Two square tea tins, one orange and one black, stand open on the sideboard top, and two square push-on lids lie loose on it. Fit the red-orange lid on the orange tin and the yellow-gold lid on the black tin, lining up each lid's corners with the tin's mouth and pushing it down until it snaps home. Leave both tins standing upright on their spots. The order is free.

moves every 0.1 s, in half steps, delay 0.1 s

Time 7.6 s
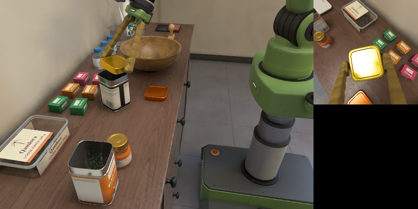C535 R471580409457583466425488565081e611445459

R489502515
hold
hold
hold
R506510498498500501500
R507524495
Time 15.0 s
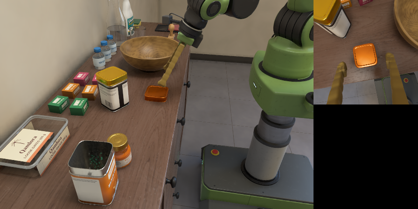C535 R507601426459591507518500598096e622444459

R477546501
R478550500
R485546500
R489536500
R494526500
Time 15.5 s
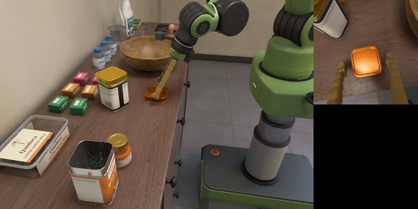C535 R501613426459591507518501598096e604447452

R498516501
R500506500
R502500499
hold
hold
R502496499500500500460
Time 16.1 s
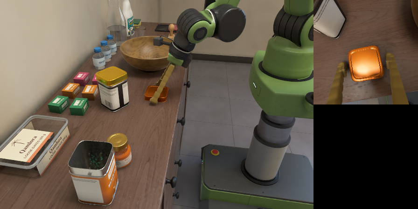C535 R500617426459591507518500598096e598449450

R502498499500500500460
R502498499500500500460
R502498499500500500460
R502498499500500500460
R501498497500500500490
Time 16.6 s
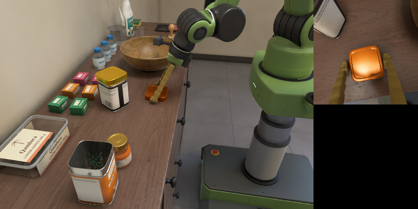C535 R500616427459591507518500598082e598449450

R501498497500500500490
R502498499500500500490
R501492491
R495480478
R489470459
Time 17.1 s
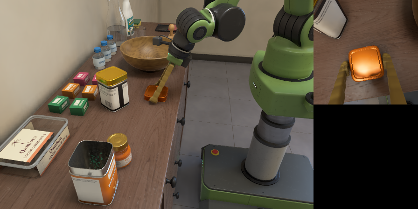C535 R500616426459591507518500598082e599449450

R483466438
R480464420
R476464410
R474462407499498503500
R472462408497498503500
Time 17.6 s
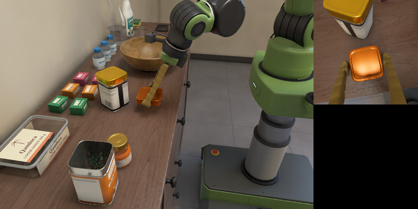C535 R494606406460591508518499598082e602448447

R472460408496498506500
R471460408495498509500
R471458408495498509500
R469458409495496509500
R467458410493496509500
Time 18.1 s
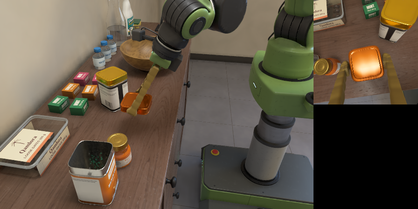C535 R486596381455589505517503599082e602450441

R466456412493496509500
R466456412495496509500
R465458411495498509500
R466464408495498509500
R470470406493496509500
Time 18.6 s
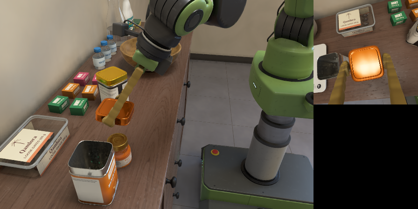C535 R477585359449586501514508599082e599452434

R474480407493496509500
R482488414495498509500
R487494427496498506500
R491498447
R496500469
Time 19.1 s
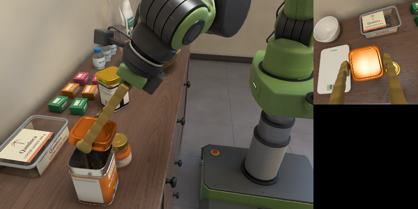C535 R469581334443582496512513599082e594457423

hold
hold
R503496501
hold
R504506498
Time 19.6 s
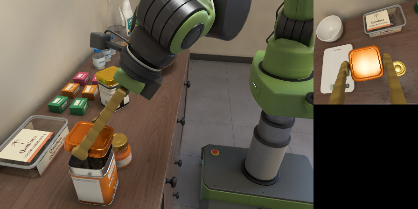C535 R469581332443582495511513599082e593458421

R506520498500498500500
R505526496
R504524498
R503518497
R501508491
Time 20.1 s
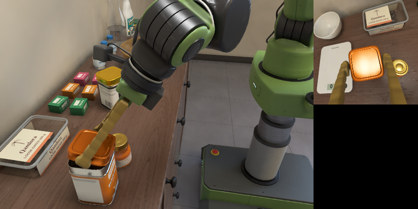C535 R469586331443582495510513599082e591460419

R498500490
R494500496
R491502499501500497500
R496508500505500491500
R499512498509500485500
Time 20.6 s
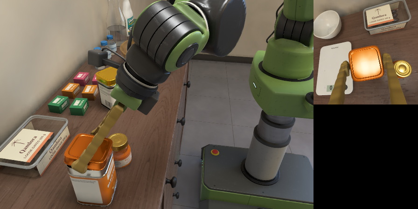C535 R468588330445583496510512599082e589461418

R501512497510500483500
R502512499510500483500
R502510499509500485500
R502512499506500489500
R500514500504500494500
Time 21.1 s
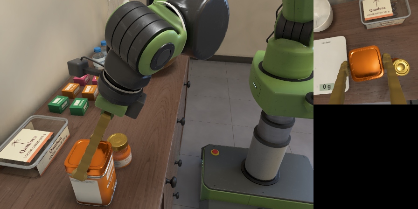C535 R467592330458590503511502599082e585465414

R498520501
R496524500
R496526500
hold
R498518501
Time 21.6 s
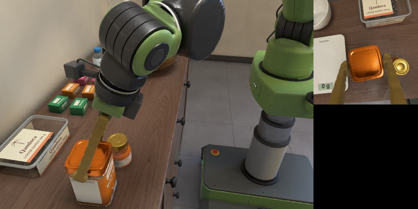C535 R468592330460591504511501599082e583466413

R500504500
R500494500
R500486500
R502484499
R502490499500500500490
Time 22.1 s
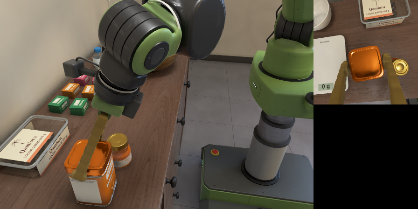C535 R467591330459591504511500599081e584466413

R502494499500500500490
R503496501501500502490
hold
hold
hold
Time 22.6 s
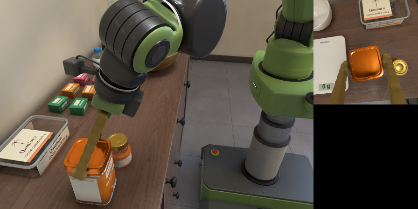C535 R467591330459591505511500599081e584465414

R502502499
R502506499
R502506499
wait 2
R504500498499500498515
hold
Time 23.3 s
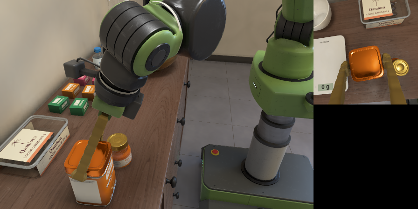C535 R467592330459591505511500599081e584466413

R502500499
hold
hold
hold
R504488500
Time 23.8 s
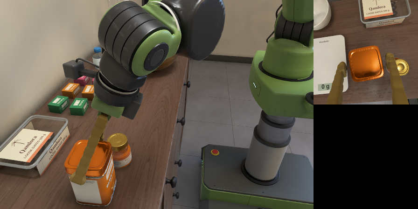C535 R467592330459591504511500599096e583466413

R508468499
R516444498
R525424498
R533412497
R537412495
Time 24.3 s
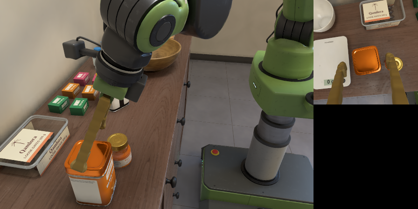C535 R470581330460591504511500599096e588462417

R533426495
R523448497
R514470496
R508486499
hold
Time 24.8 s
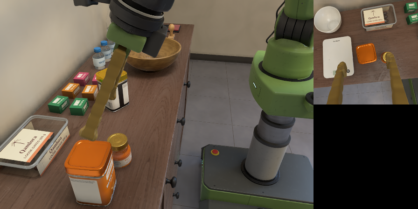C535 R477565329460591504511500599096e596456423

hold
hold
hold
hold
hold
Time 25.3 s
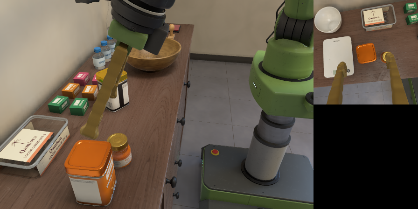C535 R477564329459591504511500599096e596456423

hold
hold
hold
hold
hold
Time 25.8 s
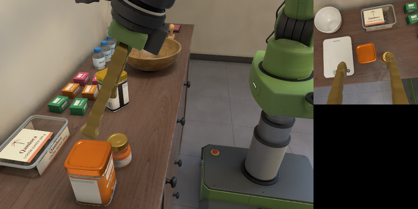C535 R477564329459591504511500599096e596456423

done
